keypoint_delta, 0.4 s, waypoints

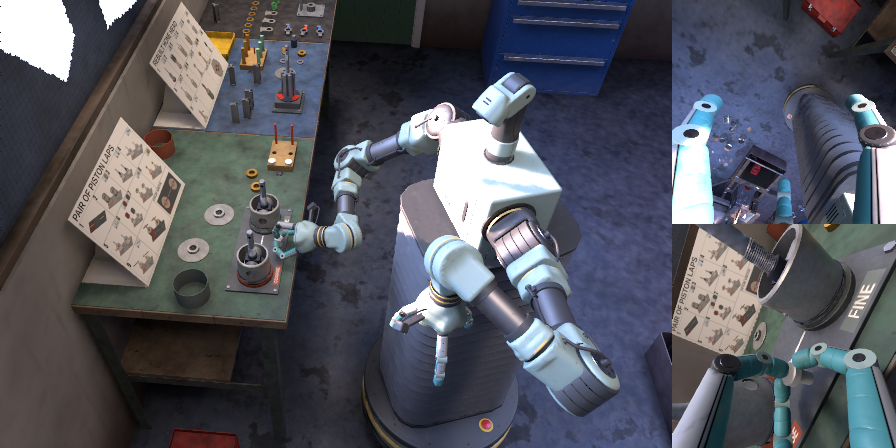R -155 1337 1181, -87 38 32, 35 93 -13, 12, tips 0 -3 129, 18 8 131, -17 8 131. L 206 1006 628, 0 100 0, -87 0 50, 142, tips 0 82 147, 71 -41 147, -71 -41 147. Base. Camera 1390, 1 73 68, 100 -2 0

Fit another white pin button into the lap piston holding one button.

R481325494507518499501495505t500502498i491497495m508497496 L500500500501500501501500501 B500500500
